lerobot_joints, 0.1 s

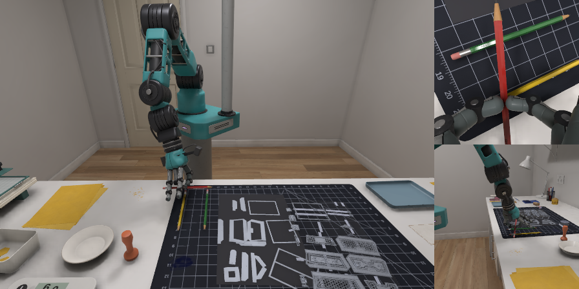R joints -38 53 108 -19 1 13, 376 403 42, 3 44 -90, 88 42 23, 2, tips 0 -11 108, 19 80 114, 0 6 109, -19 78 115. Camera 704 866 441, -65 -64 -41, -70 71 -1
{"j1.pos": -37.9, "j2.pos": 53.5, "j3.pos": 108.1, "j4.pos": -19.1, "j5.pos": 0.6, "j6.pos": 12.9, "grip.pos": 1, "thumb_x.pos": 0.0, "thumb_y.pos": -10.7, "thumb_z.pos": 107.6, "index_x.pos": 19.3, "index_y.pos": 80.1, "index_z.pos": 113.8, "middle_x.pos": 0.0, "middle_y.pos": 5.7, "middle_z.pos": 109.2, "ring_x.pos": -19.3, "ring_y.pos": 77.8, "ring_z.pos": 115.5}

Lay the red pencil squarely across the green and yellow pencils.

{"j1.pos": -38.7, "j2.pos": 54.6, "j3.pos": 106.3, "j4.pos": -20.4, "j5.pos": 2.9, "j6.pos": 5.7, "grip.pos": 0, "thumb_x.pos": 0.0, "thumb_y.pos": -8.9, "thumb_z.pos": 106.6, "index_x.pos": 19.3, "index_y.pos": 80.6, "index_z.pos": 113.6, "middle_x.pos": 0.0, "middle_y.pos": 2.1, "middle_z.pos": 107.3, "ring_x.pos": -19.3, "ring_y.pos": 79.9, "ring_z.pos": 114.2}
